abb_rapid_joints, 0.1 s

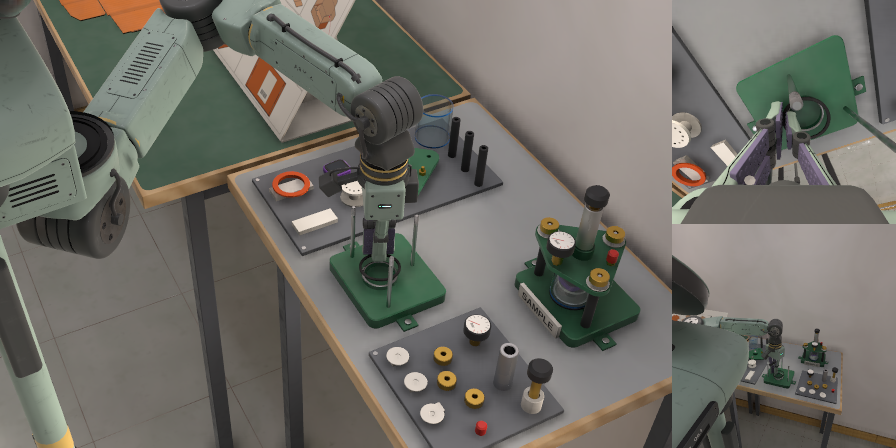R joints -43 105 81 121 -107 -90 -52, 604 -137 41, 0 0 -100, -47 -89 0, 3. Torso joints 591. Base. Camera 64 -927 1005, 37 62 -69, 86 -50 1
MoveAbsJ [-42.9,104.9,81.2,121.0,-107.1,-89.8,-51.5], vmax, fine, tool0;
g_MoveTo 3.2;
Set_torso [590.6];
Set_base [0.0,0.0,0.0];

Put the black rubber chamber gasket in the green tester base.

MoveAbsJ [-38.8,108.4,83.5,121.6,-104.9,-92.0,-55.1], vmax, fine, tool0;
g_MoveTo 0.0;
